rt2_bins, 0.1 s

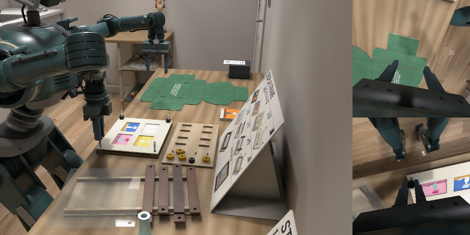R 235 -61 65, 0 0 -100, 0 100 0, 17. L 327 397 156, 0 0 -100, -100 0 0, 67. Base. Camera 660 -1060 588, -16 90 -40, 99 17 0

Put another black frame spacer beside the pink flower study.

0 128 128 125 128 128 128 237 128 128 128 128 128 128 100 128 128 128
